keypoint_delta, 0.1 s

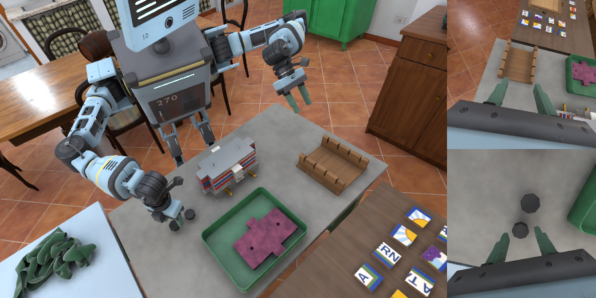R -282 753 381, 0 100 0, 93 0 -37, 52. L 203 583 708, 39 76 -51, -79 0 -61, 52. Base. Camera 810, -11 73 67, 99 14 0

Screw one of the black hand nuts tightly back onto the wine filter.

R498513500 L500500500 B500500500
